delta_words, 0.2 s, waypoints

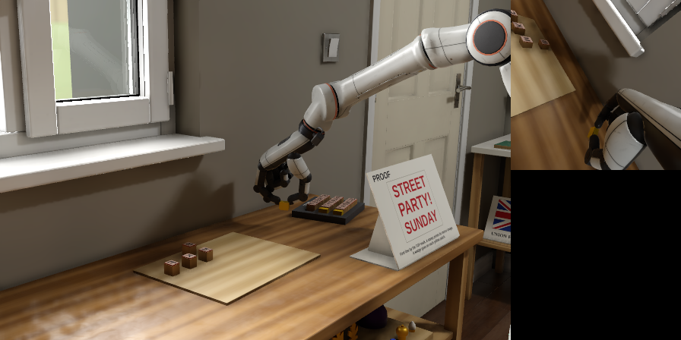R 78 408 1470, 13 98 15, -95 8 29, 7, tips 24 46 155, 25 85 157, 9 64 90, -15 60 80, -31 59 73. Base. Camera 1218, 0 21 98, 100 -1 0

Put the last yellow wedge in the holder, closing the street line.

R right 37 up 1 away 49 cw 6 tipright 1 close 7t501513494i502489495m500499501r500500500l501500500 B500500500
